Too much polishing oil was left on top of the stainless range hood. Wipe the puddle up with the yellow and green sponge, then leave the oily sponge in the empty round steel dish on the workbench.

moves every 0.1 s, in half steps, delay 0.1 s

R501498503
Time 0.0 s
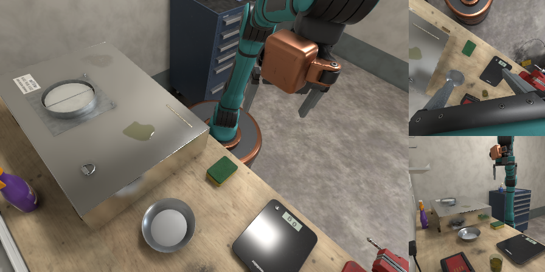C552 R545580332500600500600500500110

R500508504498504499500
R497526507496510500500
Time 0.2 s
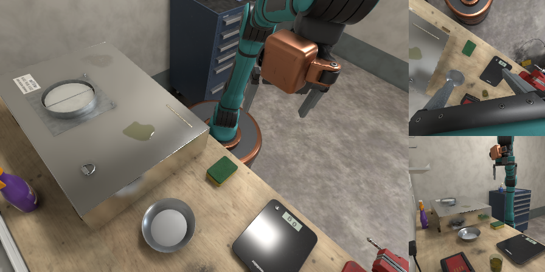C552 R545581332500600500600500499110

R492554512491518500500
R488582517486526502500
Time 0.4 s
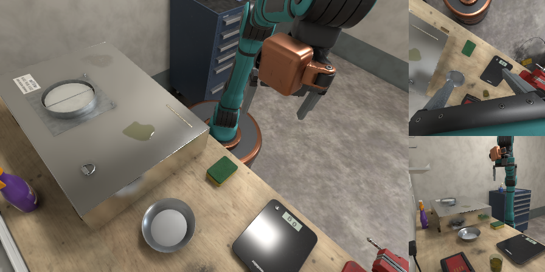C552 R544584333500600498600500495110

R485606518483534503500
R482620520480538504500
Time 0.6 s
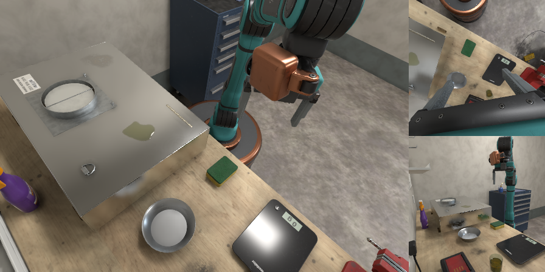C552 R543592334499600494599500486110

R479628521479542503500
R479630521478542505500
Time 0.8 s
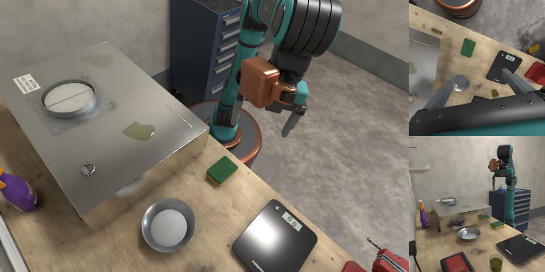C552 R542603335497599489597500475110

R478630523480542506500
R478630523481542509500
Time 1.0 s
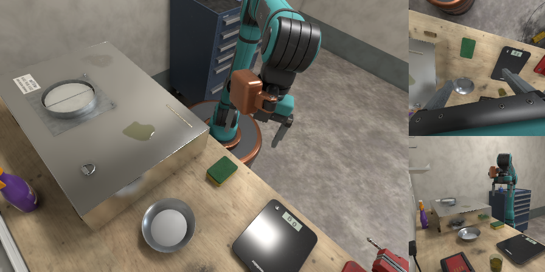C552 R540614337494598484593500464110

R477630522481542509500
R477630522482542511500
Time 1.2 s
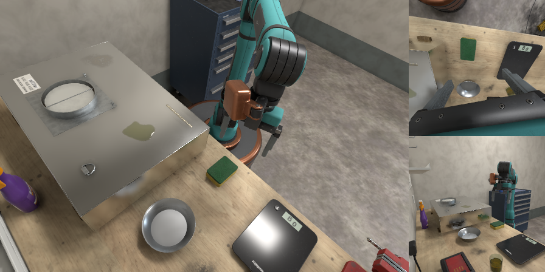C552 R538625339489597480588500453110

R478626525482540511500
R478620523483540512500
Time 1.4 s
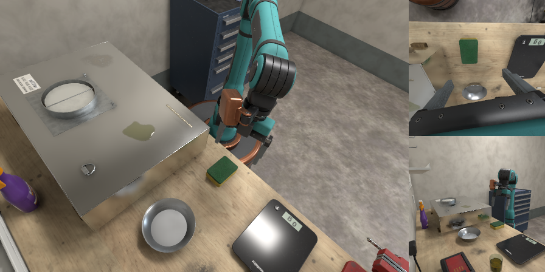C552 R537633340485596477583500445110

R482600520487534509500
R486574516490524508500
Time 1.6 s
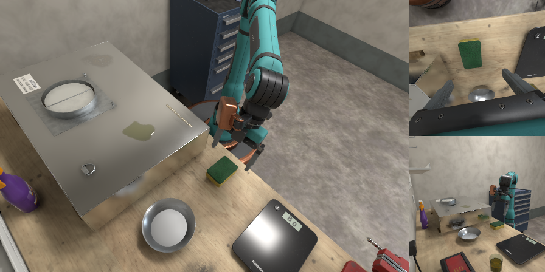C552 R535645342478594475575500434110

R491548511493516506500
R494528508
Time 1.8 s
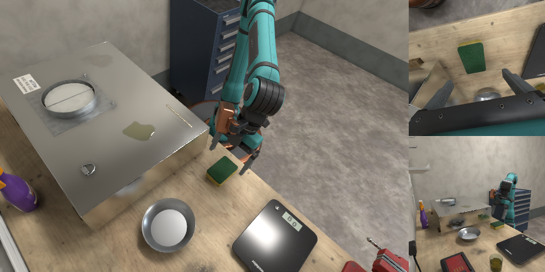C552 R534649343475593474572500431110

R498514505499506502500
hold
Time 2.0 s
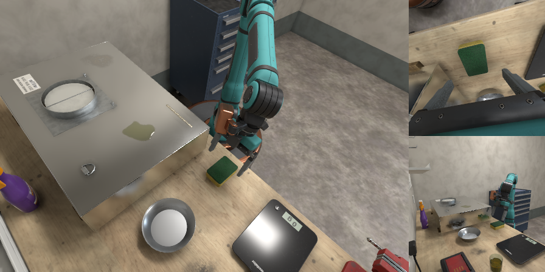C552 R533651343474593474570500429110

hold
hold
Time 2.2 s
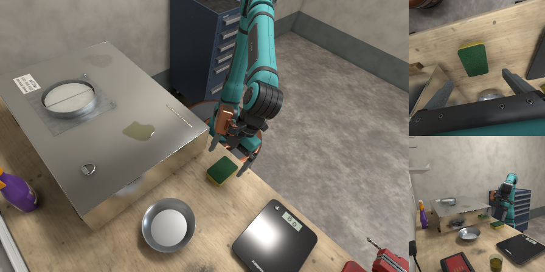C552 R533652343473593474570500428110

hold
hold
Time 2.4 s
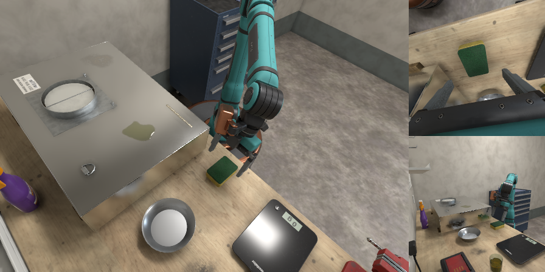C552 R533652343473593474570500428110

hold
R500496504
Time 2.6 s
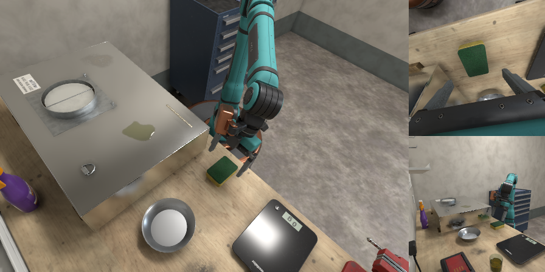C552 R533652343473593474570500428110

hold
hold
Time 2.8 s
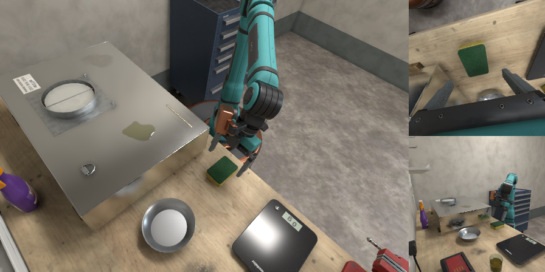C552 R533652344473593474570500428110

hold
R499502502500500500487
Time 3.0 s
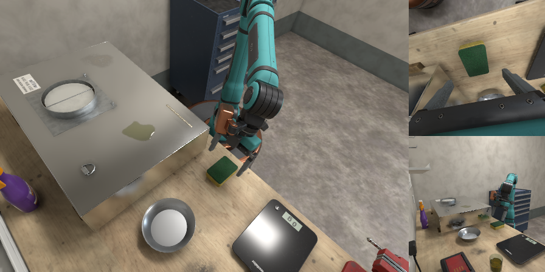C552 R533651344473593474570500428110

R501516503
R504534502500498500481
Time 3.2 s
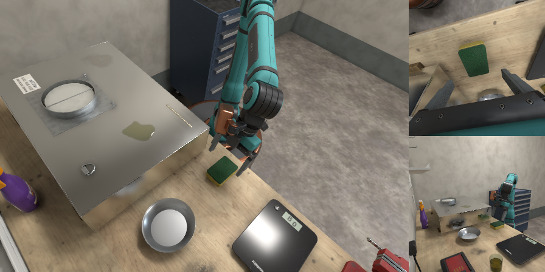C552 R533652344473593474570500428098

R504554502
R504568502
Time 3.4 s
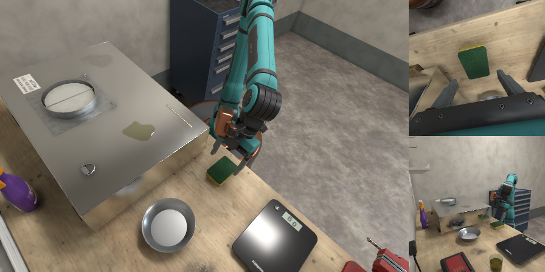C552 R534655344473593474570500429088

R503568503
R501556503
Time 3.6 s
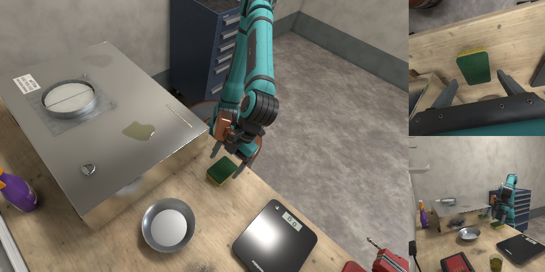C552 R534661344473593474570500429088

R501534503
R501516503
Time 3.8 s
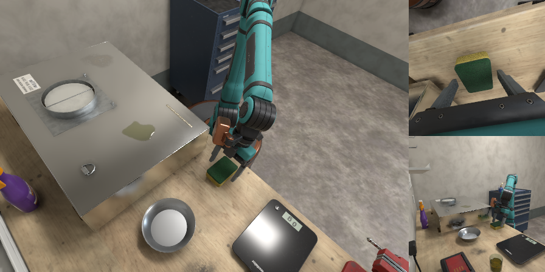C552 R534666344473593474570500429088

hold
R501500503500500500460
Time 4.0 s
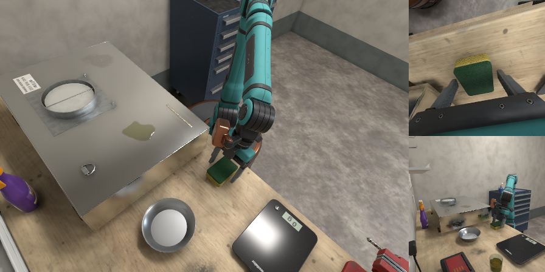C552 R534667344473593474570500429088

R499498502500500500460
R499498502500500500460
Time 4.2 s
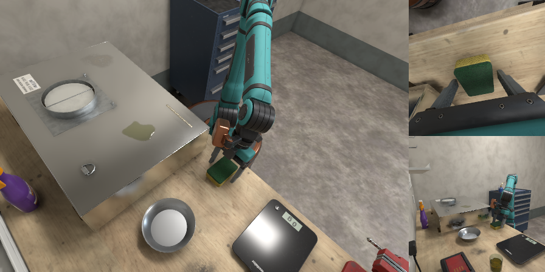C552 R534667344473593474570500429068

R499496502500500500475
hold
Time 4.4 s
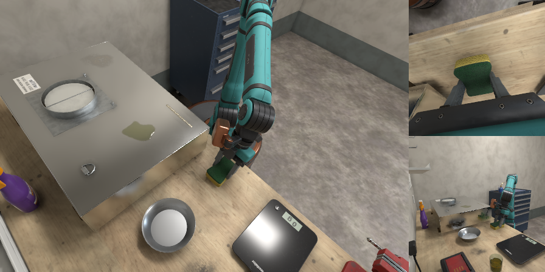C552 R534667344473593474570500429047

hold
hold
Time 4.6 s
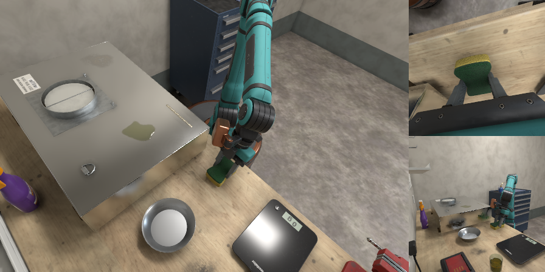C552 R534667344473593474570500429046

R501500503498500499496
hold
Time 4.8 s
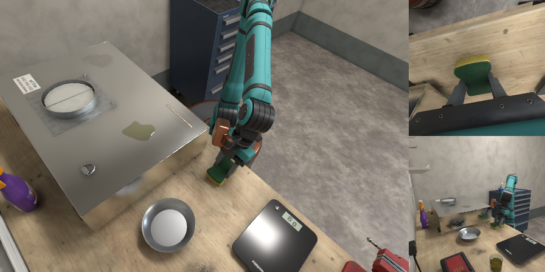C552 R534667344473593474570500429045

hold
hold
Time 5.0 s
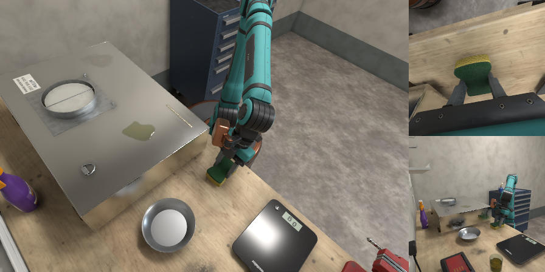C552 R534667344474593473570500429045

R493480501
R487458500
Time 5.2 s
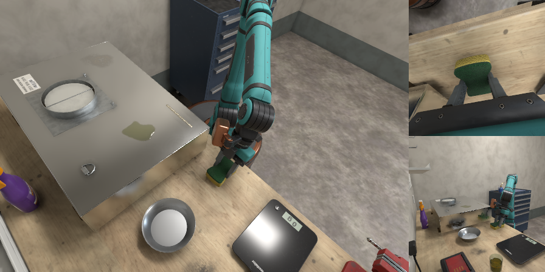C552 R534667344474593473570500429045

R476424500
R470398499
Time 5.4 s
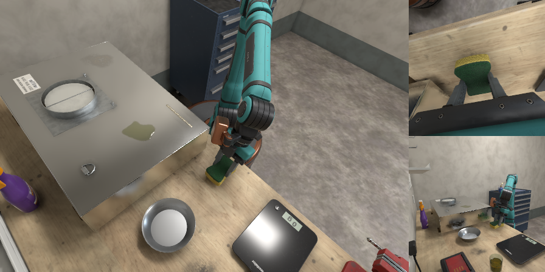C552 R532662344474593473570499429045

R463376499
R456368500
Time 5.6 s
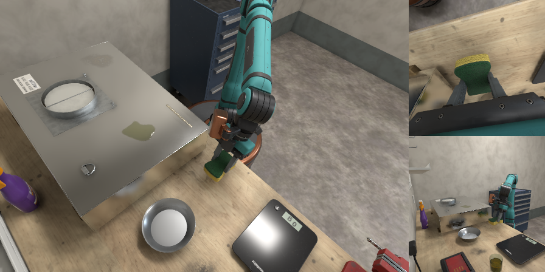C552 R530655344474593473570499429045

R445368499
R435372499
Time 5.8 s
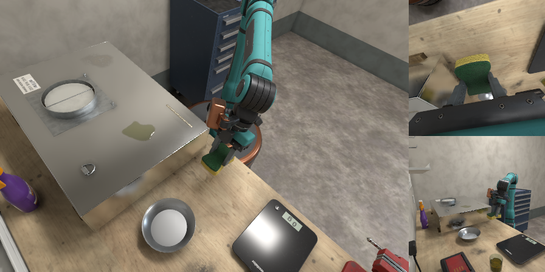C552 R527644343474593473571499429045

R418386498
R401400496
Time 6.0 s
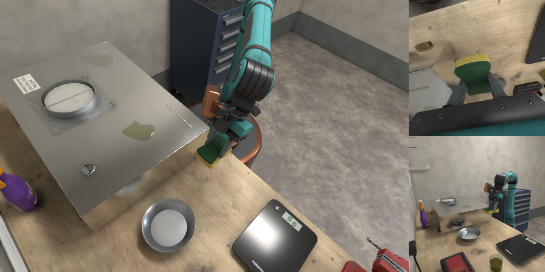C552 R521634343474593473571499429045

R383424495
R373444495
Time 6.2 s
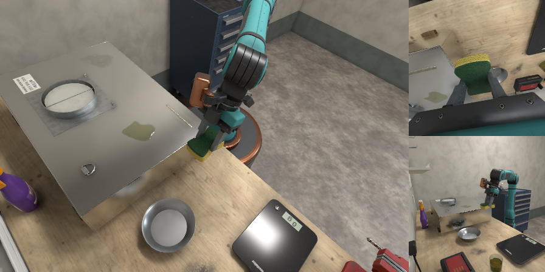C552 R513626343474593473571499429045

R368468495501500503500
R372484497
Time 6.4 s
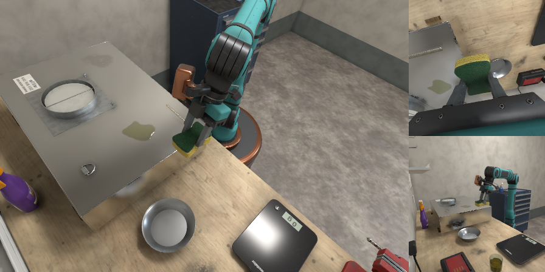C552 R502622342474593473571499429045

R396496497
R426500499499500502500
